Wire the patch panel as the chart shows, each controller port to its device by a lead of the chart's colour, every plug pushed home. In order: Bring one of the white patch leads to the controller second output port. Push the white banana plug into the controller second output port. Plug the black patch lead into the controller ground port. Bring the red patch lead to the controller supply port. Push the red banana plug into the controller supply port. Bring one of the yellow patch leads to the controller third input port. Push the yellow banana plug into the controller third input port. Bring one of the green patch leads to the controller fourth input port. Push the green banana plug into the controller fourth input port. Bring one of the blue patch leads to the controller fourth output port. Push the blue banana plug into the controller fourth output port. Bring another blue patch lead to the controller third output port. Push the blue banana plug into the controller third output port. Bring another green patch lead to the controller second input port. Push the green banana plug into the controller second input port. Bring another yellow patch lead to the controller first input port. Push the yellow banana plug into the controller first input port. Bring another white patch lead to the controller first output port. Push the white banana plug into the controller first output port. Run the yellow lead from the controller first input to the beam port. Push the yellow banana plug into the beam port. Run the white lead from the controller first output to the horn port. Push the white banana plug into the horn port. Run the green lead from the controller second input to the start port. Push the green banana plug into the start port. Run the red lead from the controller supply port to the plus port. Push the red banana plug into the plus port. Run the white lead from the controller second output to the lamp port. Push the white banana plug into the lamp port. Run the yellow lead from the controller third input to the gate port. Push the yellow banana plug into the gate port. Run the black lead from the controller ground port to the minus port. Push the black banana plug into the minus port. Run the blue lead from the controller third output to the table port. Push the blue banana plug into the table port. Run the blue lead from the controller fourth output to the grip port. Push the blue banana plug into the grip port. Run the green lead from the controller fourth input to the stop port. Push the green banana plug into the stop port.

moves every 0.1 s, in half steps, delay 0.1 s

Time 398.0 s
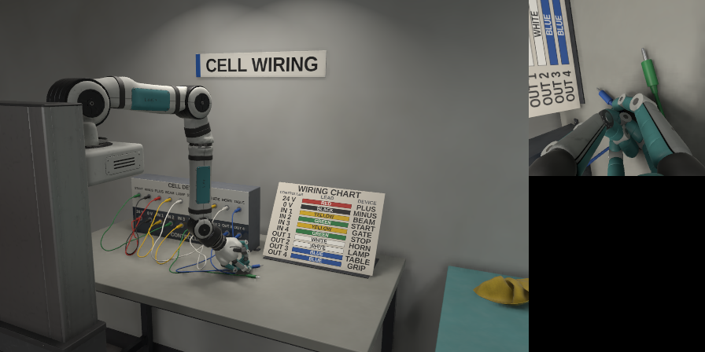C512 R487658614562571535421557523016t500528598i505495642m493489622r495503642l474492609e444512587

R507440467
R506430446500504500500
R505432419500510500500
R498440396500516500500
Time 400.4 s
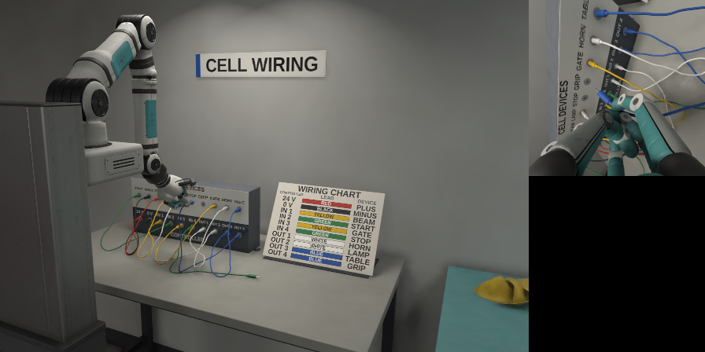C512 R428608640534571562421557477015t500528598i505495642m493489622r495503642l474492609e404462592

R519534568
R520526544
R513514521
hold
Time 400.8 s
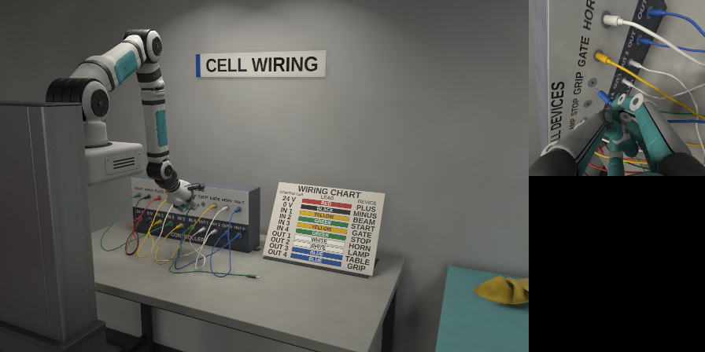C512 R431616657530571563422557473016t500528598i505495642m493489622r495503642l474492609e407472597

hold
hold
hold
hold
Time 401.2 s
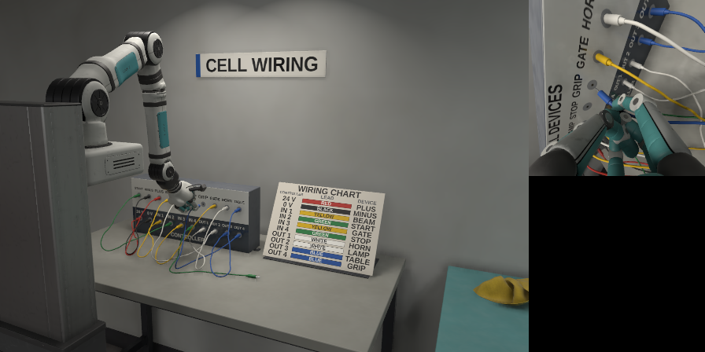C512 R431616657530571564422557473015t500528597i505495642m493489622r495503642l474492609e407472597

hold
hold
R503498497
hold
